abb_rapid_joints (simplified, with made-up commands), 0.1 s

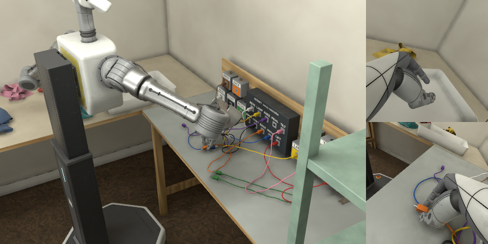R joints 38 67 -63 111 104 -53 -48, 448 -264 823, -25 0 -97, 6 100 -1, 5, tips 16 35 134, 17 66 135, 7 47 80, -11 44 71. L joints -40 46 -13 140 -37 -57 151, 381 421 981, 83 -22 -51, -26 -97 0, 13, tips 15 -30 134, 16 -71 135, 7 -47 80, -11 -43 71. Torso joints 791. Base. Camera -466 -1555 1916, 45 73 -52, 84 -54 -4
T_ROB_R: MoveAbsJ [37.8,67.0,-63.2,110.5,104.0,-53.4,-48.0], v10, fine, tool0;
T_ROB_R: g_MoveTo 5.1;
T_ROB_R: Set_thumb [16.0,35.2,134.0];
T_ROB_R: Set_index [16.7,65.8,135.4];
T_ROB_R: Set_middle [7.1,47.1,79.7];
T_ROB_R: Set_ring [-10.7,43.7,71.5];
T_ROB_L: MoveAbsJ [-39.5,46.2,-13.2,140.0,-37.4,-57.1,150.8], v10, fine, tool0;
T_ROB_L: g_MoveTo 12.7;
T_ROB_L: Set_thumb [15.2,-30.1,133.9];
T_ROB_L: Set_index [16.4,-71.2,135.3];
T_ROB_L: Set_middle [7.0,-46.9,79.7];
T_ROB_L: Set_ring [-11.1,-43.4,71.4];
Set_torso [790.5];
Set_base [0.0,0.0,0.0];

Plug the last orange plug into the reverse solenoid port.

T_ROB_R: g_MoveTo 0.3;
T_ROB_R: Set_thumb [17.0,38.2,134.0];
T_ROB_R: Set_index [17.7,60.8,135.4];
T_ROB_R: Set_middle [6.9,46.4,79.6];
T_ROB_R: Set_ring [-10.7,43.3,71.0];
T_ROB_L: g_MoveTo 13.0;
T_ROB_L: Set_thumb [15.5,-30.0,133.9];
T_ROB_L: Set_index [16.7,-70.6,135.1];
T_ROB_L: Set_middle [6.2,-47.1,79.8];
T_ROB_L: Set_ring [-11.1,-43.1,70.8];
Set_base [0.2,0.0,0.0];
